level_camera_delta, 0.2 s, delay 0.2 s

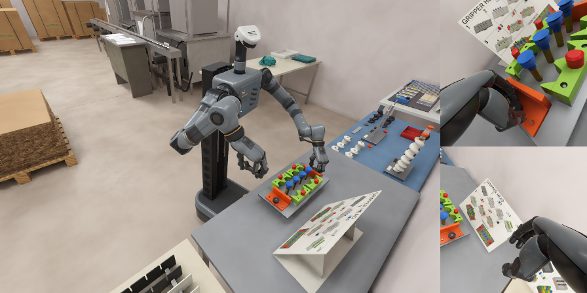R 115 488 510, 1 100 0, 88 -1 -48, 42, tips 17 18 123, 26 76 125, 6 76 125, -13 40 67. L 564 812 862, -1 100 -1, -23 1 97, 23, tips 23 -25 123, 25 -65 124, 6 -64 124, -14 -43 56. Base. Camera 898, 1 61 79, 100 -2 0

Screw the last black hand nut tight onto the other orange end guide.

R501500500500500500499t500500500i500500500m500500500r500500500 L501500500500500500518t496511500i501489500m500488500r500501505 B500500500
